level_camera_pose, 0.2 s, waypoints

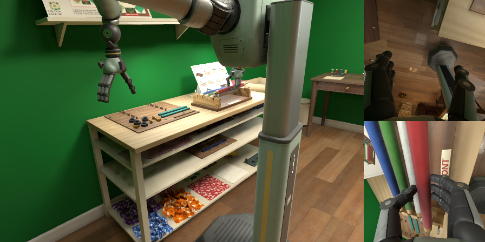R 351 370 1722, -23 94 26, 64 34 -69, 25, tips 0 -23 144, 23 20 146, 0 20 146, -23 20 146. L -267 209 936, 0 100 0, 63 0 78, 126, tips 0 76 145, 23 -74 147, 0 -74 147, -23 -74 147. Base. Camera 503, -2 34 94, 100 5 0
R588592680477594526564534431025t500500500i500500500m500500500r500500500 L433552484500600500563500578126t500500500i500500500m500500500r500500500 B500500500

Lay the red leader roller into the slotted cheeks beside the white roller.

R588593680476594525563534431010t500520492i500489496m500489496r500490497
